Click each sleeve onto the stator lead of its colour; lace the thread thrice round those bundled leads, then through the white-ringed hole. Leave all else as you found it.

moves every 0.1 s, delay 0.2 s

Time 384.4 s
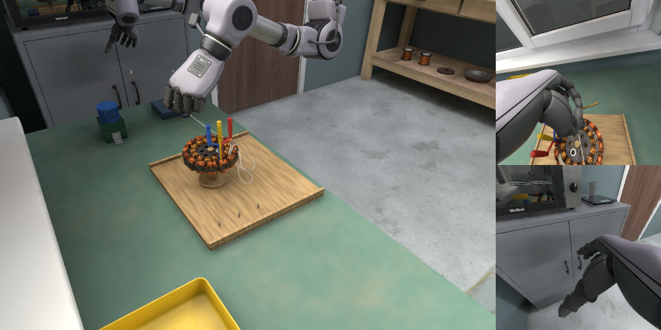C535 R372601588443582506510500599096t515488623i526605624m505606625r484606622l460602603e461566610 L462586418475595521551494586000t516462608i521450610m505456567r488458559l472460554e546566483

L514532445499499500500
L531534452
L543531457
L554521470
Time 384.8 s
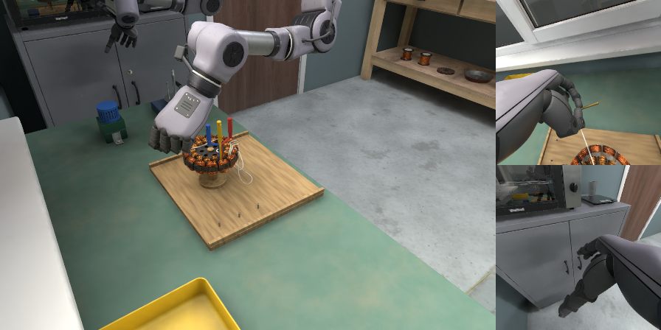C535 R372601588443582506510500599096t515488623i526605624m505606625r484606622l460602603e461566610 L464598394474594521549494587000t516462608i521450610m505455565r488458558l472460553e541557468

L562512482
L564505498i500504498m500500499
L562502511t500498499i500503498m500500501r500500501
L553500523r500500502l500501501
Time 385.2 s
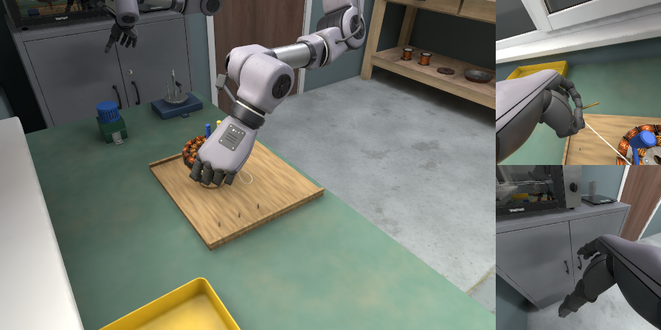C535 R372602588443582506510500599096t515488623i526605624m505606625r484606622l460602603e461566610 L484604385474595520549495587000t516462608i521450610m505455565r488458557l472460553e554556463

L546500531m500501502
L537500538t501497499
L530501544
L521501554t501496499i500504498
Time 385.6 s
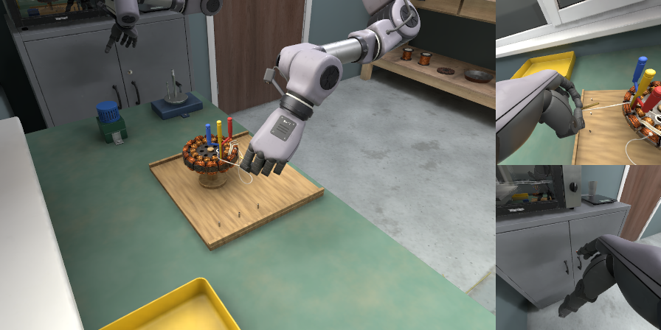C535 R372602588443582506510500599096t515488623i526605624m505606625r484606622l460602603e461566611 L505604395474595519548496587000t515462608i521450610m505456566r488458559l473461553e585553465

L513501562t501496498m500499499r500500499
L500500564i500504497m500499498l500499499
L488500561r500500498
L478500552
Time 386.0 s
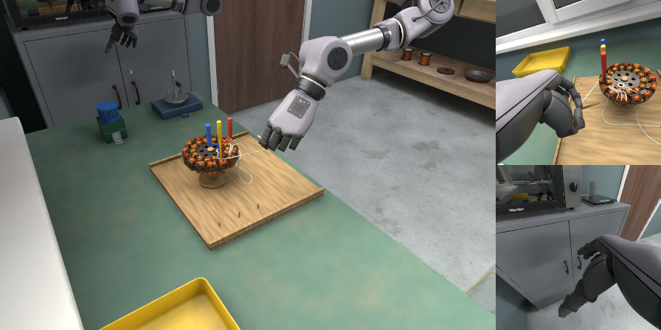C535 R372602588443582506510500599096t515488623i526605624m505606625r484606622l460602603e461566610 L513604418474595519548496587000t515462608i521450610m505456566r488458559l473461553e605547473

L471500544
L466500536
L462500529t500497499i500503498
L454500524t500498499m500500501r500500501l500501501
